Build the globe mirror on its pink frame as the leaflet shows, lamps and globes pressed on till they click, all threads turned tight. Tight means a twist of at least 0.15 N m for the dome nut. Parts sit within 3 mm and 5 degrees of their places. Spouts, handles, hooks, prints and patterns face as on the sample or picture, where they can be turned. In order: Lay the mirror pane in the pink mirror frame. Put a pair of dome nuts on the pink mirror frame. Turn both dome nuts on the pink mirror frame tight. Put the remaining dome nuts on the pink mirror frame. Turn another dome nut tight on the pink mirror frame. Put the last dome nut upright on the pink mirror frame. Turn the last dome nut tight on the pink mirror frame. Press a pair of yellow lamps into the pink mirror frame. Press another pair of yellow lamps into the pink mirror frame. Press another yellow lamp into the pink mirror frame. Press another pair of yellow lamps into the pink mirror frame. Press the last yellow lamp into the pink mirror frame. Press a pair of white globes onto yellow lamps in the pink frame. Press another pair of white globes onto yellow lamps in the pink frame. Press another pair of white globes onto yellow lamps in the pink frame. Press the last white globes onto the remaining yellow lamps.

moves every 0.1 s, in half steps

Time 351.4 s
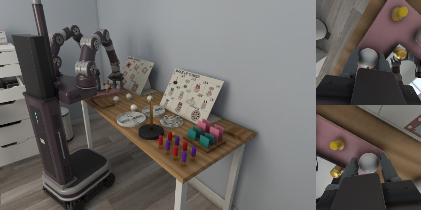C524 R416638667505598519597500475052e402526615 L357638699510598517587500450043e335521657

hold
hold
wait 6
R500492497 L500478497
R500486497 L501456499
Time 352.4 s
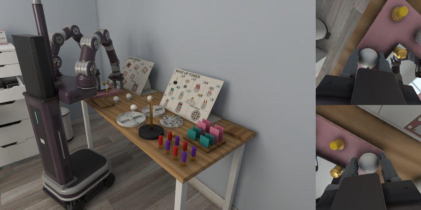C524 R416638667505598519597500475052e402526615 L357636699510598517587500450043e334520656

R500478497 L504432501
R500474497 L513420506
R500470497 L535424518500504500500
R501468499 L557438533499506499500
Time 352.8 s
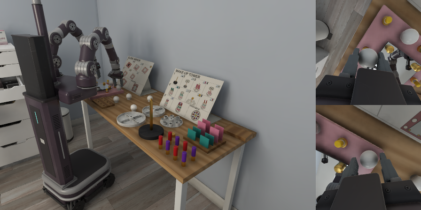C524 R416633666505598519597500475052e401522612 L359623700510598518587500450043e332513650

R501468499 L573464545499508499500
R500470500 L579484550500510500500
R499474499 L573500547501510499500
R500478497 L561506537
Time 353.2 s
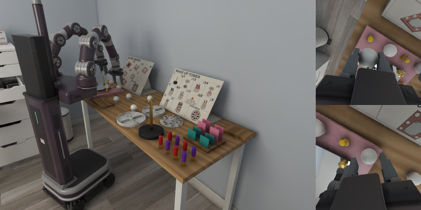C524 R416627667505598519597500475052e400519610 L375617711510598516583500444043e339518655

R500482497 L536518522503504497500
R500486497 L516524509501502499500
R499492499 L503518500
hold
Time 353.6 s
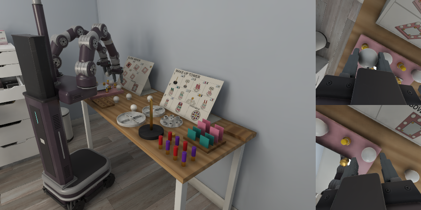C524 R416624666505598519597500475052e400517608 L380621714511598516582500443043e343522658

L500500497
hold
L500502500
L496516504
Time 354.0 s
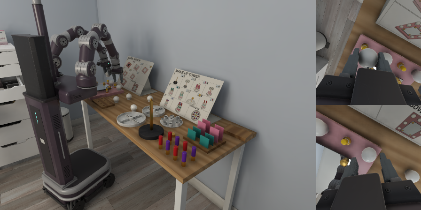C524 R416624666505598519597500475052e400517608 L381621714512598516582500443043e343523659

L493534507
L493548507
L494556503
L497548500
